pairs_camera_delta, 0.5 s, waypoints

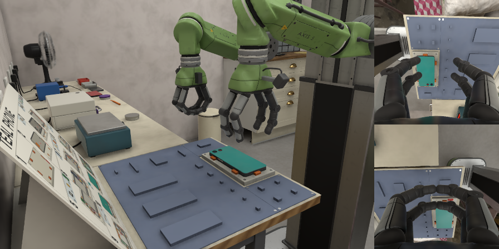R 17 -32 871, 4 95 32, 87 -19 46, 0, tips 18 -7 130, 18 6 129, -18 6 130, -18 -6 130. L 139 12 625, 3 94 34, -87 19 -46, 65, tips 19 40 147, 18 -40 147, -18 -40 147, -18 40 147. Base. Camera 359, -4 -95 -32

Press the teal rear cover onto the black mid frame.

R: position x=+0 y=+0 z=+0 thumb thumb_x=+0 thumb_y=+1 thumb_z=+0 index index_x=+0 index_y=-3 index_z=-1 middle middle_x=+0 middle_y=-3 middle_z=-1 ring ring_x=+0 ring_y=+2 ring_z=-1 | L: position x=+4 y=+30 z=-50 rotation rx=-0.6 ry=+0.1 rz=-0.2 grip=-1 thumb thumb_x=+0 thumb_y=+0 thumb_z=+0 index index_x=+0 index_y=-1 index_z=+0 middle middle_x=+0 middle_y=-1 middle_z=+0 ring ring_x=+0 ring_y=+0 ring_z=+0 | base forward=+0 left=+0 turn_left=+0.0
